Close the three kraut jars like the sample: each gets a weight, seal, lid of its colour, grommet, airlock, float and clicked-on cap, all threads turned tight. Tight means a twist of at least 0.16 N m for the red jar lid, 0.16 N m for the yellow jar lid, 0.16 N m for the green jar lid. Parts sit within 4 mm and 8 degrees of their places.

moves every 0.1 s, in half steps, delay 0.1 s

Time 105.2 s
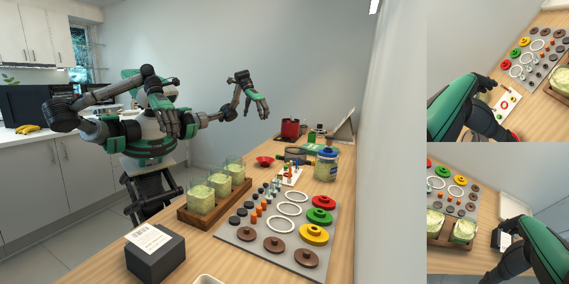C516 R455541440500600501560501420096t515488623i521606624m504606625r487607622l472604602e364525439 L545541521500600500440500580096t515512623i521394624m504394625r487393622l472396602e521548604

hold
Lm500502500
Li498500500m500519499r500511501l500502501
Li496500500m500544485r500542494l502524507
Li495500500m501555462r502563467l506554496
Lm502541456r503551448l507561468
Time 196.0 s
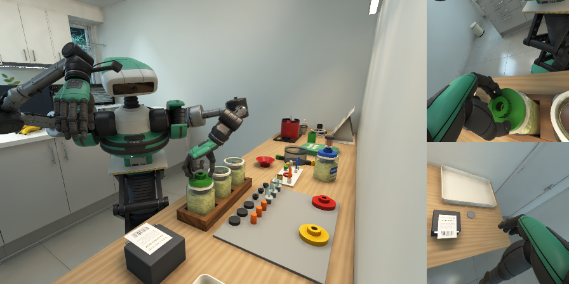C516 R410530394499600501529501404096t515488623i521606624m504606625r487607622l472604602e328523422 L482578429501600500598499521052t516487624i524419625m506420625r490460563l478461559e525531513

L500500500498398500500r500500502
L498500500498398502500r500500502
L498500500500400502500
L500500500500402500500
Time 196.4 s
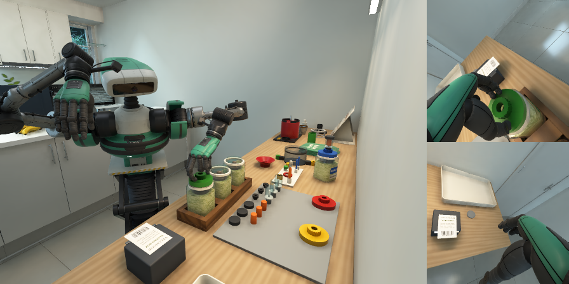C516 R410529394499600501529501404096t515488623i521606624m504606625r487607622l472604602e328523422 L482578429500600500557500582052t516487624i524420625m506420625r490460566l478461559e526536527

L500498500500400500500
L500498500500398500500
L502498498500398500500
L502498498500398498500e490446433
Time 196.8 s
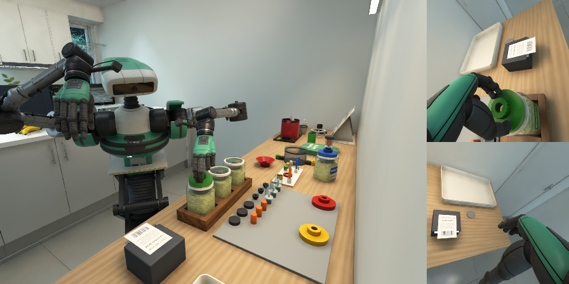C516 R410529394499600501529501404096t515488623i521606624m504606625r487607622l472604602e328523422 L482578429500600501487499599052t516487624i524419625m506420625r490460566l478461559e526534524

L500500500500396498500
L500498500500396498500e472432406
L500496498500396500500e461432400
L500498500502398500500t499498500i500502500m500501500e452436404
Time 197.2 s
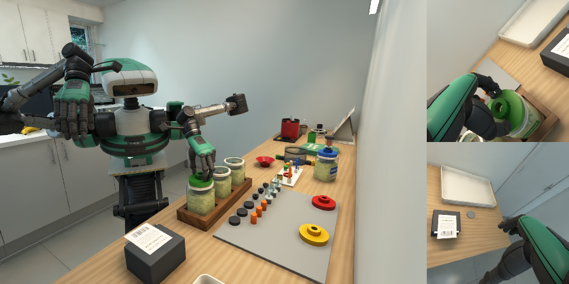C516 R410529394499600500529501404096t515488623i521606624m504606625r487607622l472604602e328523422 L482578428499600499423500564052t516487624i524419625m506420625r490460566l478461559e521520505

L500500502504410499500t500496500
L500500500504426499500t500488500i500506500m500505500r500500498l501500498
L500500500502452500500t500497500i500504500m500503500r500499500l501500500
L500498502500478500500t500494500i500508500m500508500r500500501
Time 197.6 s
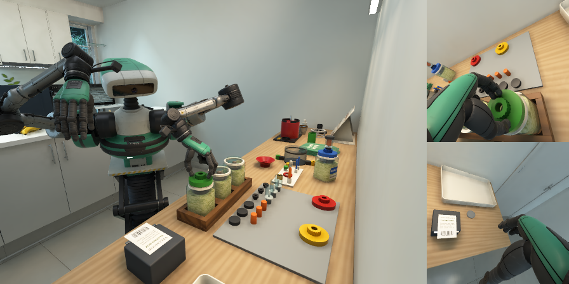C516 R409530394499600501529501404096t515488623i521606624m504606625r487607622l472604602e328523422 L482578428500600500400500508042t515480624i524423625m506423625r490460565l479461559e514515492

L500498502500490500500i500504500m500509500r500500501
Lt500497500i500505500m500504500
L500500500502498500500t500501500i500504500m500499500
Lt500502500i500504500
